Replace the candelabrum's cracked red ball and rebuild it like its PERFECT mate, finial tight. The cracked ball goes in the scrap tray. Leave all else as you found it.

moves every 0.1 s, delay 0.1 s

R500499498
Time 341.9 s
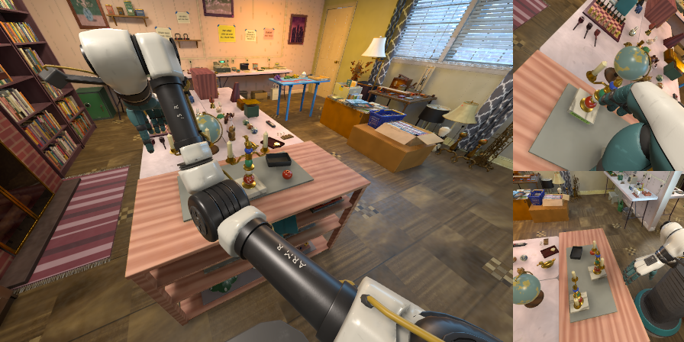C538 R431556358500600500463500593096t515488623i521606624m504606625r487607622l472604602e485566305

R500496498
R500489498e501490500
R500480498e502481499
R500473498501500500500e503473499
R500473498e503473499
R500476499e503474499
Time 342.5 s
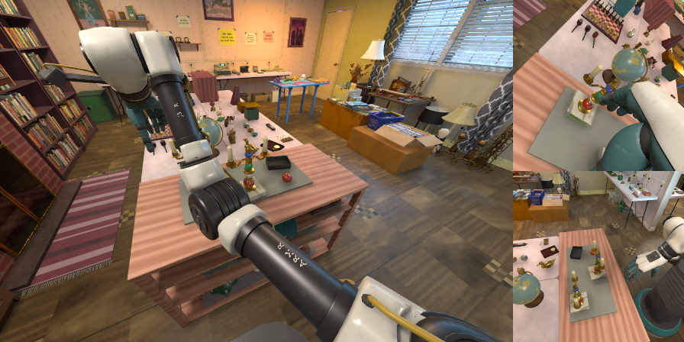C538 R431555359500600500463500593096t515488623i521606624m504606625r487607622l472604602e485565306

R499477499e503475499
R499480499e502478499
R499482499e502480499
R500481499e502480499
R500480498e502480499
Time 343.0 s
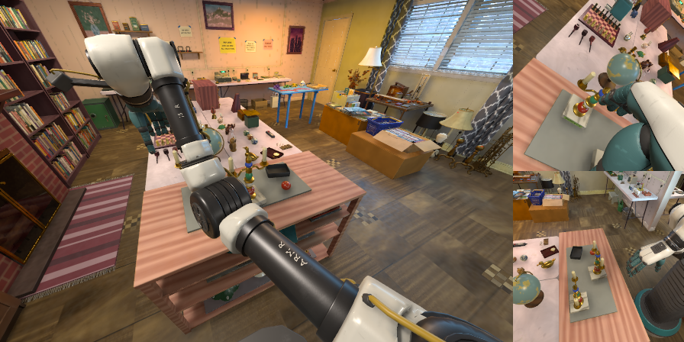C536 R429555362500600500463500593096t515488623i521606624m504606625r487607622l472604602e485564308

R500482498e501481499
R499482499e501481499
R499482499e501480499
R499486499e501485498
hold
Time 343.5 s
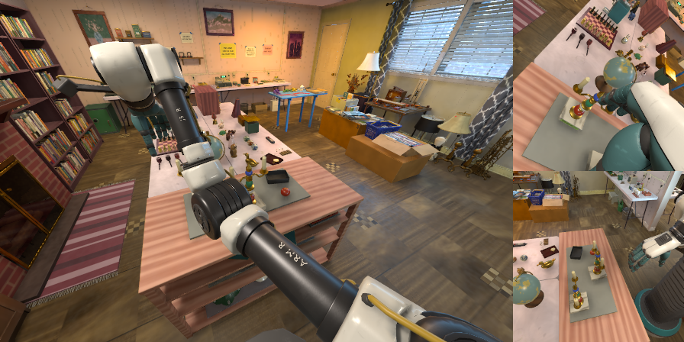C536 R429556364500600500463500593096t515488623i521606624m504606625r487607622l472604602e485564308

R500498498500500500500
hold
hold
hold
hold
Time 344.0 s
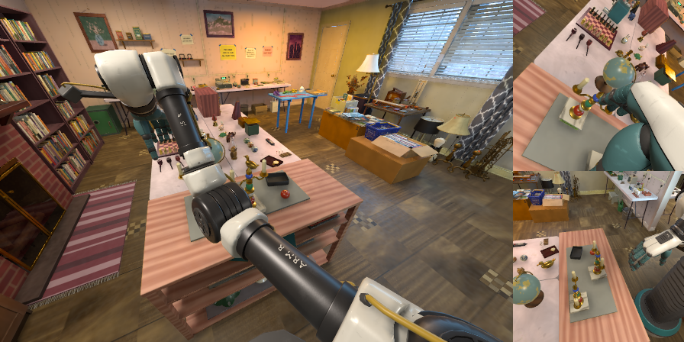C536 R429558364500600500463500593096t515488623i521606624m504606625r487607622l472604602e485566308

B500498502
B500493508
B499486516
B499478525
B499471532
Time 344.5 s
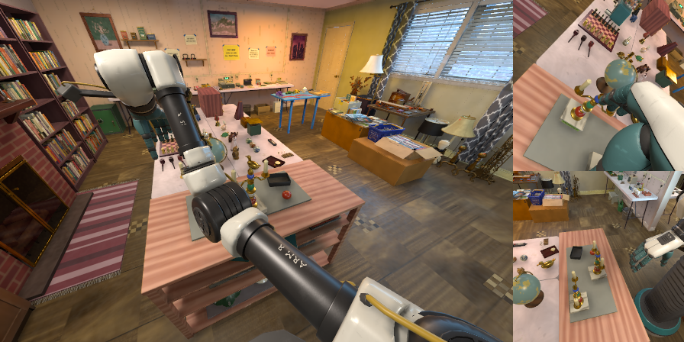C536 R429558364500600500463500593096t515488623i521606624m504606625r487607622l472604602e487566309

B499464539
B499459545
B500454551
B500450556
B500447560
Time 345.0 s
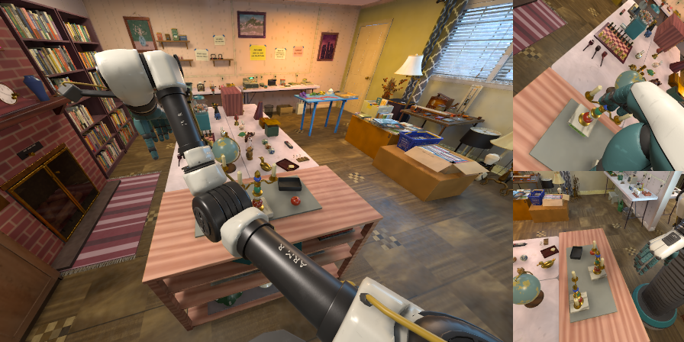C536 R429558364500600500463500593096t515488623i521606624m504606625r487607622l472604602e487565310

B500445563
B501443564
B501442564
B500443563
B500445562
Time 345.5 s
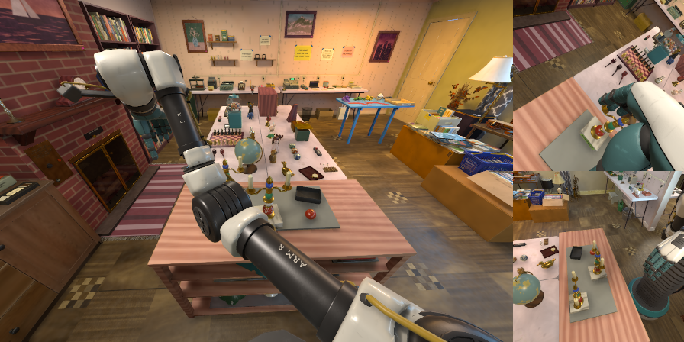C536 R429558364500600500463500593096t515488623i521606624m504606625r487607622l472604602e486565309

B500447559
B500451555
B500456550
B499460545
B499466539
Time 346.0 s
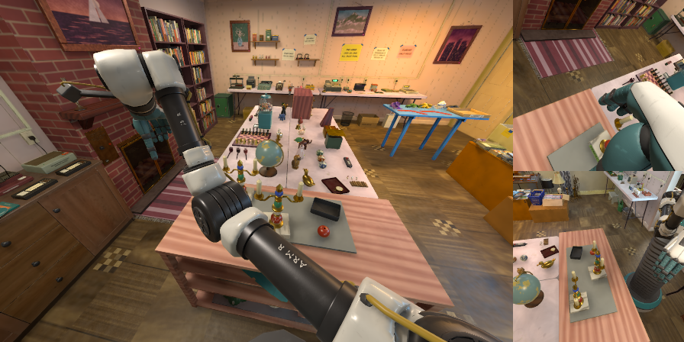C536 R428558364500600500463500593096t515488623i521606624m504606625r487607622l472604602e484565308

B499472531
B500480522
B500486515
B500494507
hold
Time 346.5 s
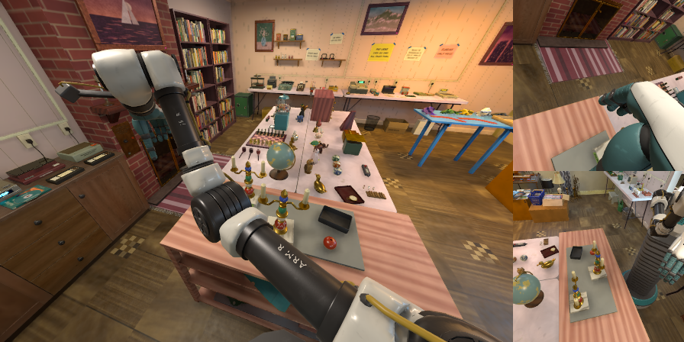C536 R428558363500600500463500593096t515488623i521606624m504606625r487607622l472604602e484565308

hold
hold
hold
hold
hold
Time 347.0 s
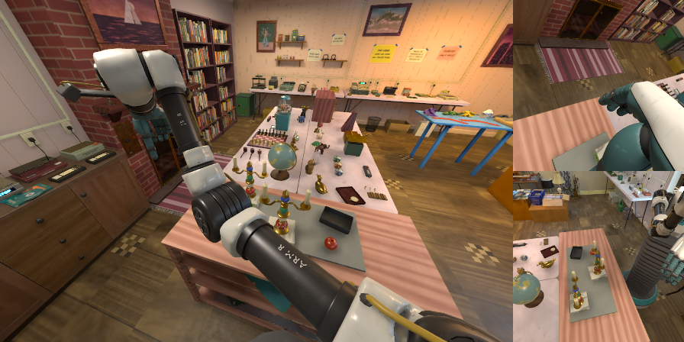C536 R429558364500600500463500593096t515488623i521606624m504606625r487607622l472604602e486566309

hold
hold
hold
hold
Ri501500500r500495501
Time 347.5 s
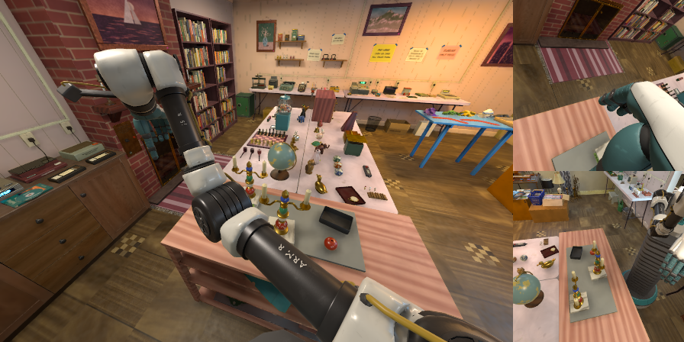C536 R429558364500600500463500593096t515488623i521606624m504606625r487607622l472604602e485566308

Rm501500500r500472499l501485506
Ri502500500m502500500r501440477l505454502
Rr502441452l507437478
Rr505466447l506452454
Rr503492467l504481457
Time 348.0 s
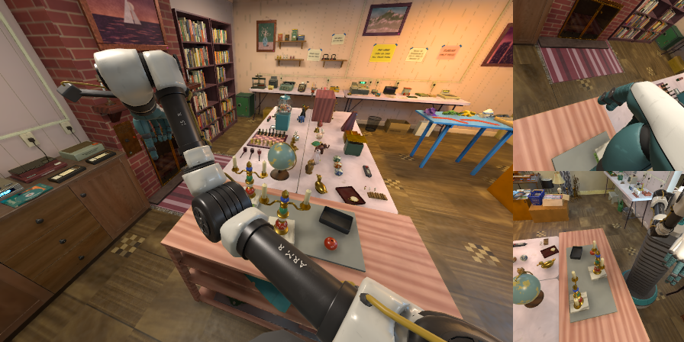C536 R429558364500600500463500593096t515488623i523606624m506606625r490540579l478540584e485565308

Rr500499492l500500479
Rr500500498l501500496
R501499501501502500500r499500498l501500497
R503501509502506501500
R505503517504510503500
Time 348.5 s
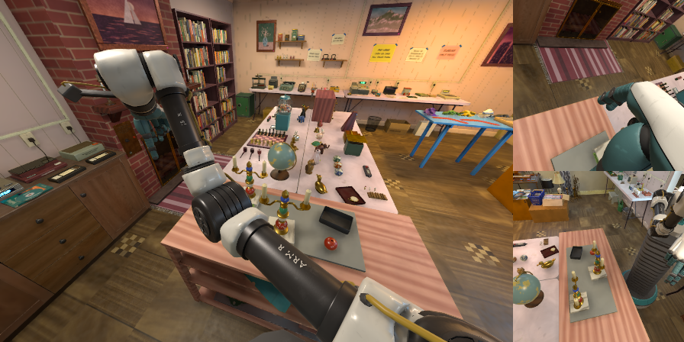C536 R429558364500600501465499594096t515488623i523606624m506606625r490540567l479538561e485566308

R508505526507514504500
R511506530508517504500
R513505531509518504500
R515505531510517504500
R516504531511517504500
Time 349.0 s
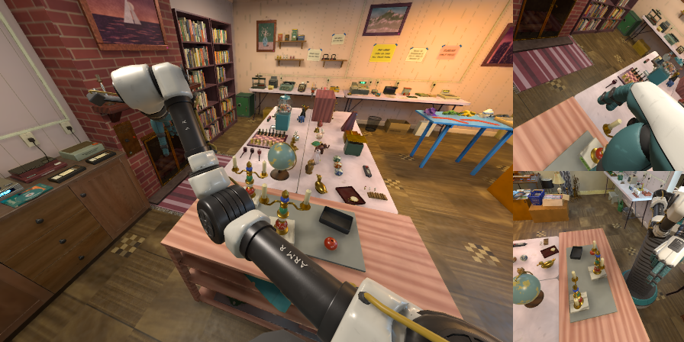C536 R434561379495599513491486599096t515488623i523606624m506606625r490540566l479539560e487569309

R517503531512517504500
R518502530512516504500
R520502529513515504500
R522500528513515504500
R522500527514515504500
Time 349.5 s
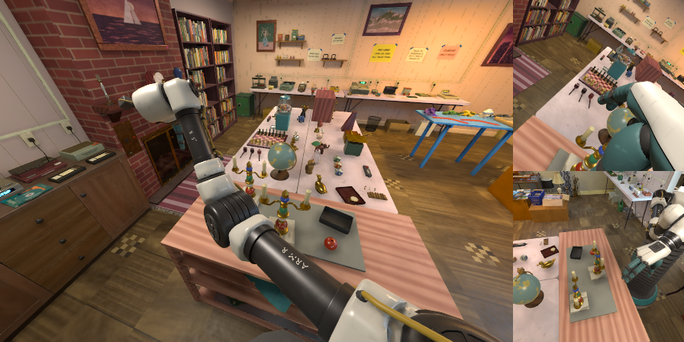C536 R444563396495594535519467592096t515488623i523606624m506606625r490540566l479539560e489573310

R523498527515514503500
R523498525516513502500
R524497524517512502500
R524495522517511502500
R524494521517510501500
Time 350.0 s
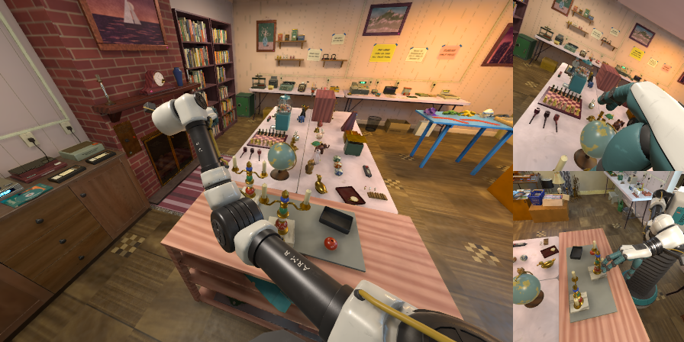C536 R458562412502579561542444571096t515488623i523606624m506606625r490540566l479539560e492580310

R524492519519509501500
R523493517519508500500
R523492516520506499500
R521491514520505498500
R519490512520503497500
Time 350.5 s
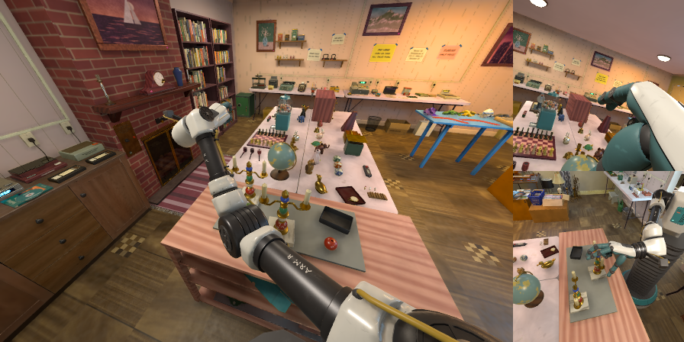C536 R469558421510558581549427547096t515488623i523606624m506606625r490540566l479539560e495585310

R517490510520501496500
R515491509520499495500
R511493507519497494500
R507494505518495493500
R504497503517493492500
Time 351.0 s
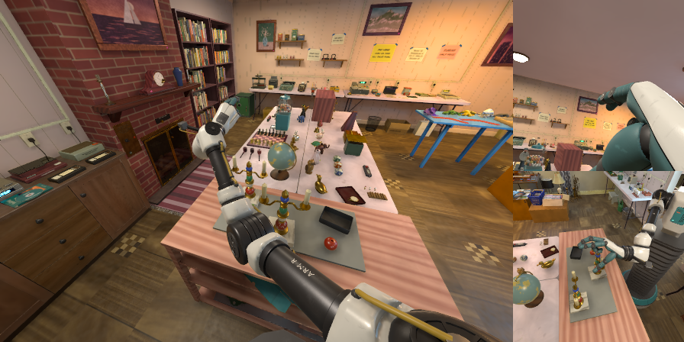C536 R476553427513528595542412520096t515488623i523606624m506606625r490540566l479539560e499591310

R501499502515491491500
R498503500512490491500
R497504499509491492500
R498502499505495495500
hold
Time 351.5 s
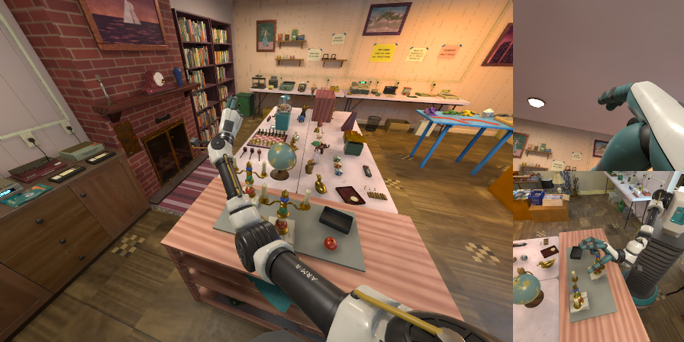C536 R476554429501506600527404505096t515488623i523606624m506606625r490540566l479539560e503598309

hold
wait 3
R499498497
R499496496
hold
hold
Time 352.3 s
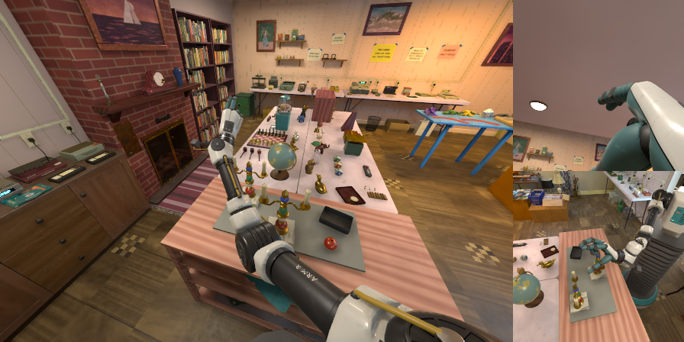C536 R476554429500505600526404505096t515488623i523606624m506606625r490540566l479539560e503599308

hold
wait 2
R499496498501498500500
R499494498502497499500
R500492499503495498500
R500490499503494497500
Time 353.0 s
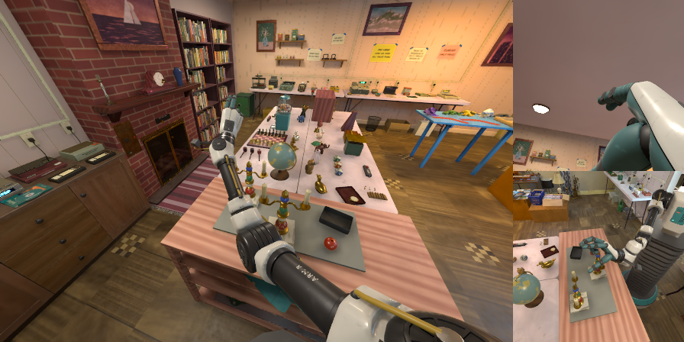C536 R476553429497504600526403504096t515488623i523606624m506606625r490540566l479539560e504599309

R500489498504492497500
R499488497505490496500
R498488497505488495500
R498488496505487493500
R498489494504486492500
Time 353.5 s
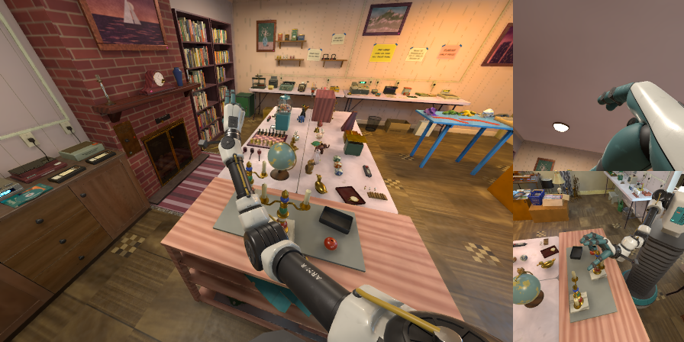C536 R474547428479497598517401500096t515488623i523606624m506606625r490540566l479539560e510600311

R498491492503485491500
R498492490502483491500
R498495488501482489500
R499499487499482487500
R500504485496483486500
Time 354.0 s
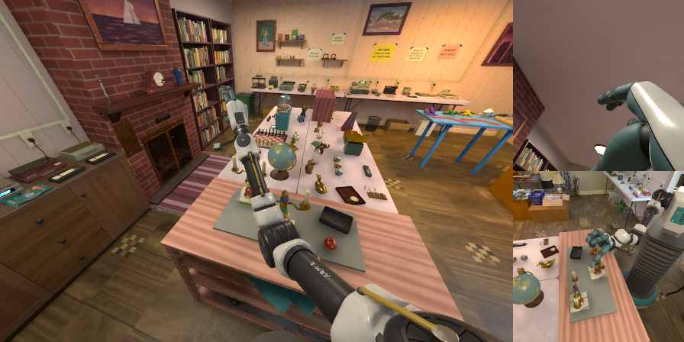C536 R473545425454499589501400500096t515488623i523606624m506606625r490540566l479539560e517602313

R502509484494483485500
R504514483492484484500
R508518483490485483500
R511522482488487482500
R515525482486489481500
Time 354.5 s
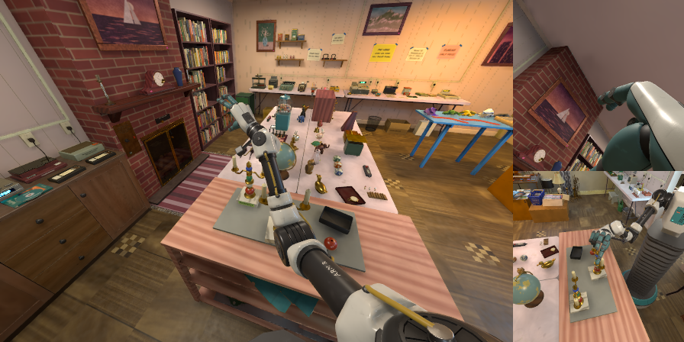C536 R474554417435525572473404510096t515488623i523606624m506606625r490540566l479539560e528605314

R519528481483491481500
R524529480482493481500
R528530480481496481500
R531530479480498480500
R534528479480501481500
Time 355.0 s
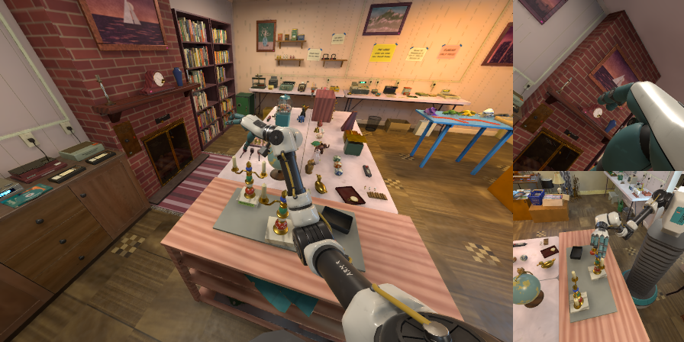C536 R486571407443565550443424532096t515488623i523606624m506606625r490540566l479539560e540606315

R536525479481503482500
R538523479481505483500
R539521479482506483500
R539518479483508484500
R537514479484509486500
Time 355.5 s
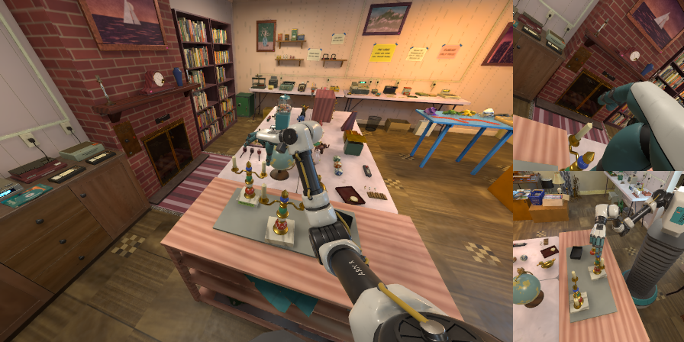C536 R506585396469591528429458556096t515488623i523606624m506606625r490540566l479539560e551605314

R535511479485509487500
R533509480487509488500
R529507482489509489500
R525504484490508491500
R521502486492507492500
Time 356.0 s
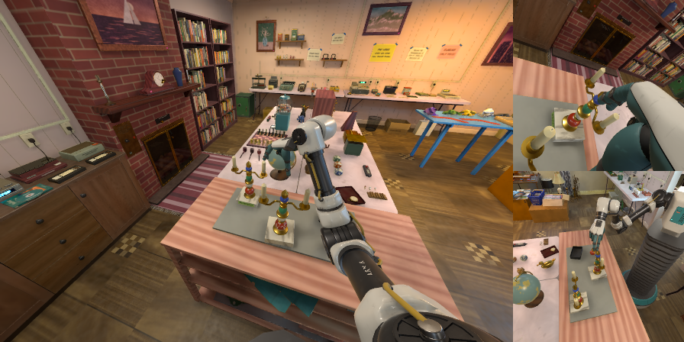C536 R524591386491599509434488574096t515488623i523606624m506606625r490540566l479539560e559604314

R516501489494506494500
R512500491496505495500
R508499494497503497500
hold
R500498497
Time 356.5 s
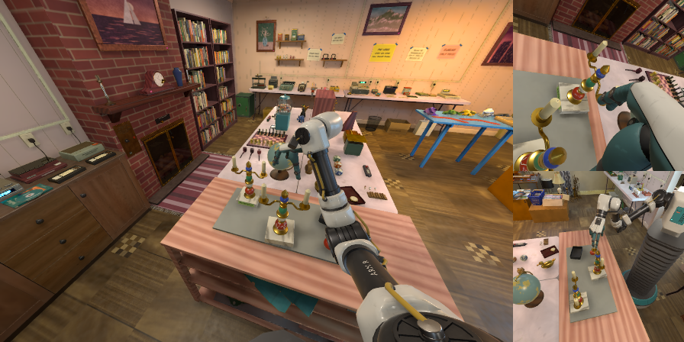C536 R531592382500600500440500580096t515488623i523606624m506606625r490540566l479539560e562603314

R499498498
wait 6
R499503499500504500500t500511501i500485501m500488500
R499507499500509500500
R500513498500513500500t500513501i501487500m500488500
R500516498500515499500t500512500i501489500m500488500
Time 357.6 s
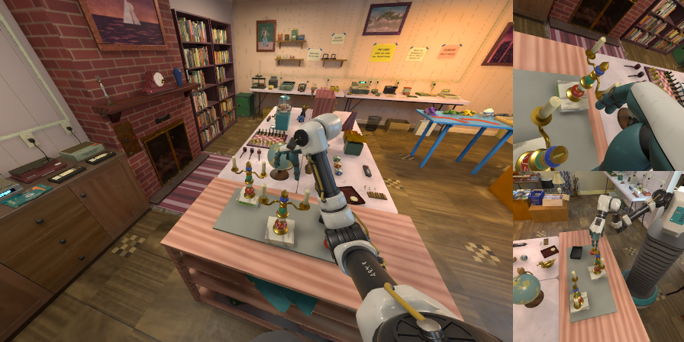C536 R531594382500600500446500584081t515498624i523591625m506596625r490540566l479539560e560606312

R500518498500517499500t500513500i500488500m500488500
R500518499500518500500t500512500i500490500m500488500
R501517499500518500500t500504500i500495500m500495500
R501517498500517500500t500503500i500498500m500495500
R500518498500517499500t500503500
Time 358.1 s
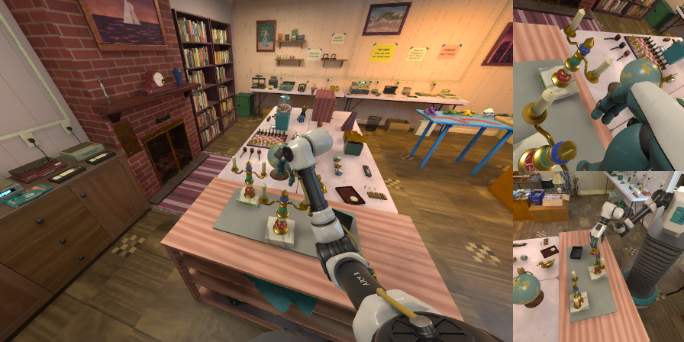C536 R532604382500600500473500596053t515512624i524578625m506581625r490540566l479539560e554614307

R500517498500516499500
R500513498500513499500t500505499i500496499m500497499r500500499
R500509499501510500500t500500499i500499500m501499500r500501500
Rt500501500i500501500
R500501498500502500500t500499500
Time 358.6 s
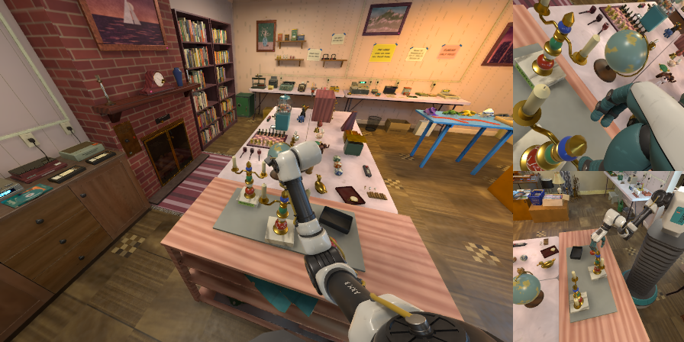C536 R533611382500600500495500600045t515517624i524576625m506577625r490540566l479539560e548618303

Rt500500501i500501500
hold
R499498499
R499508499
R499525499
R499533499t500512500i500488500m500488500
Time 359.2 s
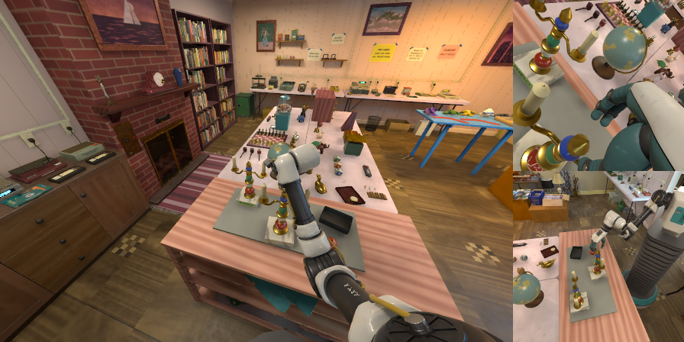C536 R533614382500600500497500600047t515516625i524578625m507578625r490541566l479539560e548619302

R500525498
R499511499t500512500i500488500m500487500
Rt500503500i500497500m499498500
R499499499t501507498i499498499m499498498r500500499l500500499
Rt502517494i499494497m499494496r500500497l500500498
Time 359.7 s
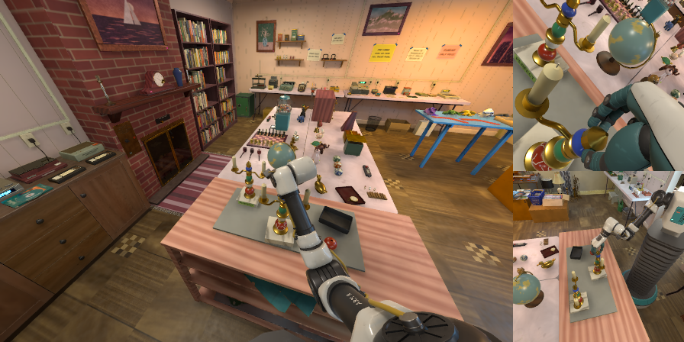C536 R533623382500600500497500600025t515526625i524565625m506565626r490541566l479539560e549623297

Rt503527490i498489496m500489495l501500497
Rr500500497
Rt503526491i499488497m500490497r500500497l501501497
hold
Rm499490496r500500497l500500498
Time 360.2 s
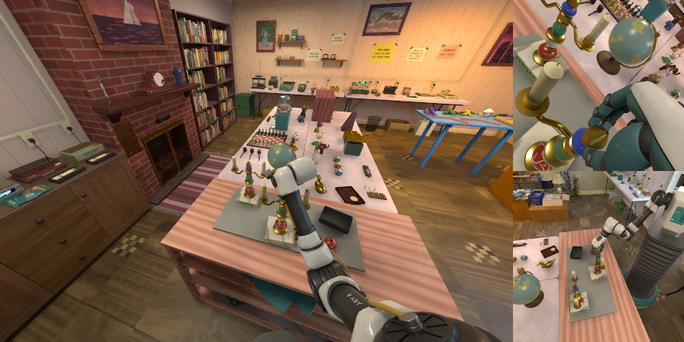C536 R533623382500600500497500600020t515529624i524564625m506563624r490540562l479540556e549624296

Rr500500497l500500498
hold
R499498500500497500500r500501497l500501498
R498498500500480500500
R498498500500461500500
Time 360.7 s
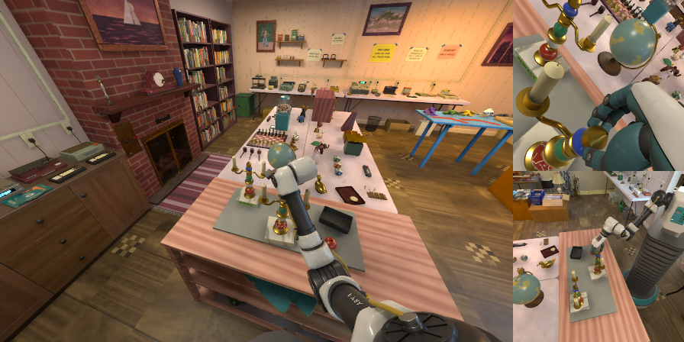C536 R533623382500600500488500599020t515528624i524564625m505562624r490541558l479540552e552623297

R499498500500449500500r500501499l500501499
R499498499500445500500
R498498499500442501500
R498498499500441501500t502525491
R498498499500440501500t501512497i499494499m500496499
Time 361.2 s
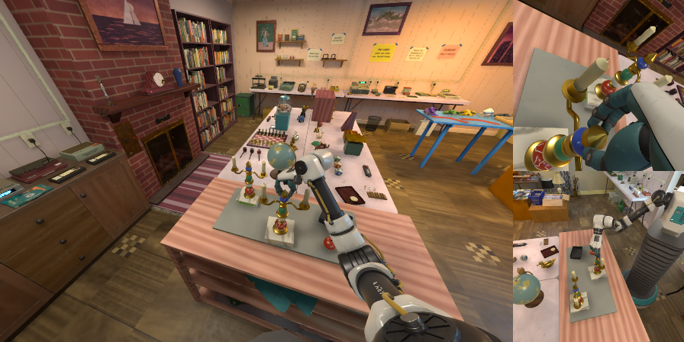C536 R532623382501600499418501557020t515529624i524564625m505562624r490542557l478541551e569614301

R498498499500440501500t500499500i500501500m500501500
R498498498501453501500t500498500i500502500m500502500
R498498498501476501500t500496500i500504500m500504500
Rt499495500i500506500m500507501r500499502l500499502
Rr500497503l501498503
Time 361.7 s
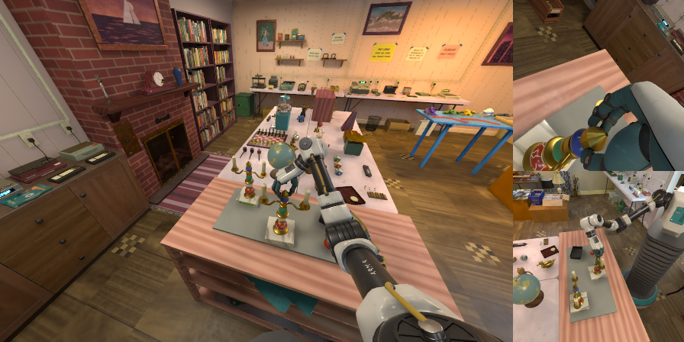C536 R532623381499600500401499488029t515523624i524568625m505567624r490542557l478541552e562603314

Rm501504501r500499506l501498505
Rt500499500
Rt500501500m501501500r500500503
R500499499m500501500r500500502l500500502
R501499499r500500502
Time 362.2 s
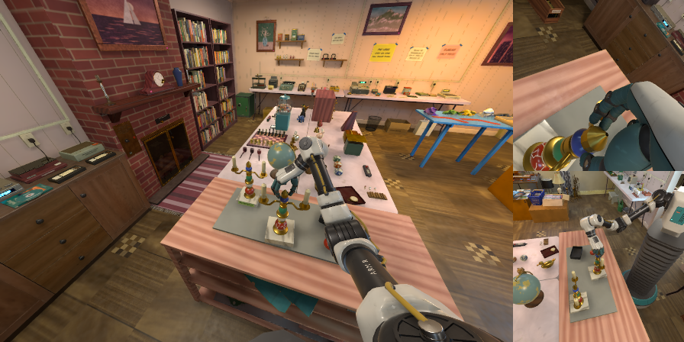C536 R532623381500600500401500488035t515521624i524571625m506571625r490540563l479539557e561603314

Rr500500502l500500502
R500498499r500500502l500500502
hold
hold
R499498498500501499500
R499498499500506500500
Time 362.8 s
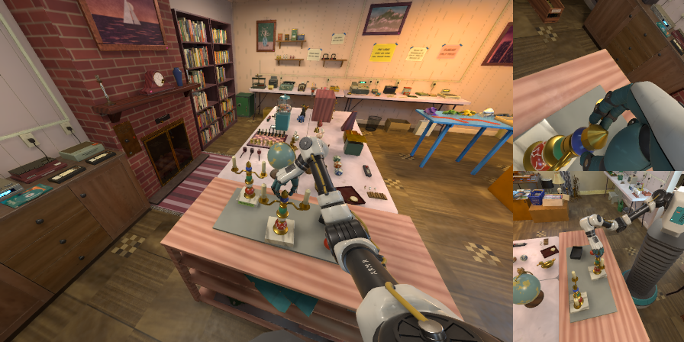C536 R532623381500600500401500488034t515522624i524571625m506571625r490540566l478539560e561603314

R499498499500524500500
R500498499500543500500
R500499498500555500500
R499498498500558500500
R498498498500557500500
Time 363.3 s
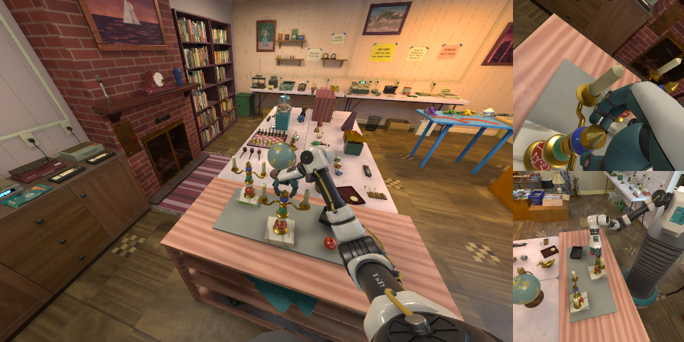C536 R533623382501600500417501556034t515522624i524571625m506571625r490540566l478539560e570612302

R498498499501555500500
R498499500501554500500
R499499500500554500500
R499499499499554500500
R500499499499555499500
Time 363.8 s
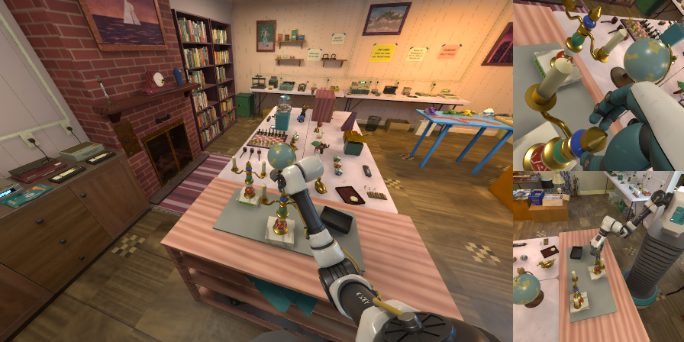C536 R533623382499600501487499599034t515522624i524571625m506571625r490540566l478539560e556622297

R499499498499555499500
R499499498499557499500t500501500m500499500
R498499498499558499500t500501500i500496500m500495500
R498499499499558499500
R498498498499544499500i500496500m500495500
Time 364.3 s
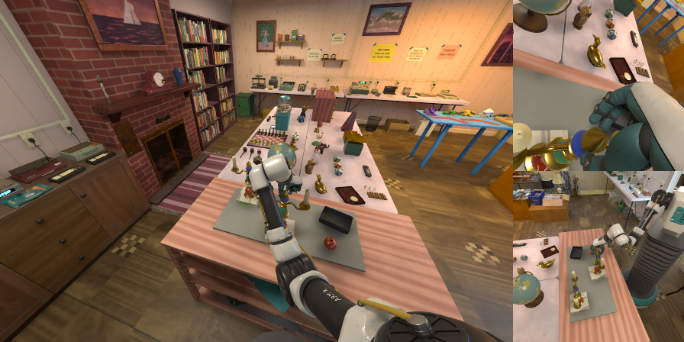C536 R533623382499600501580500559031t515522624i524568625m506568625r490540566l478539560e526619301

R499498498499524499500i500496500m500495500
Ri500496500m500495500
R499498498500500500500i500496500m500495500
R499498498500485500500i500496500m500495500
R498498499500464500500i500496500m500500499
